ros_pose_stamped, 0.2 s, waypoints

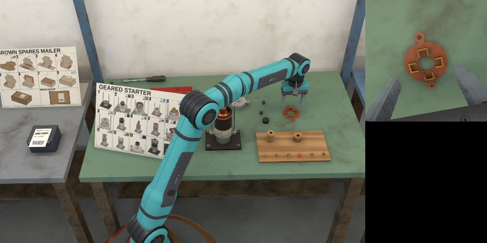R 325 -817 64, 0 0 -100, 29 96 0, 76. Base. Camera -961 81 1391, 71 -20 -68, -33 -94 -7
pose: {position: {x: 0.3250, y: -0.8168, z: 0.0637}, orientation: {x: 0.149, y: 0.989, z: -0.001, w: 0.000}}
gripper: {position: 0.0763}
base: {forward: 0.0000, left: 0.0000, turn_left: 0.000}

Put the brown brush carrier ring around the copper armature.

pose: {position: {x: 0.3249, y: -0.8173, z: 0.0382}, orientation: {x: 0.149, y: 0.989, z: -0.001, w: 0.000}}
base: {forward: 0.0001, left: 0.0001, turn_left: 0.000}
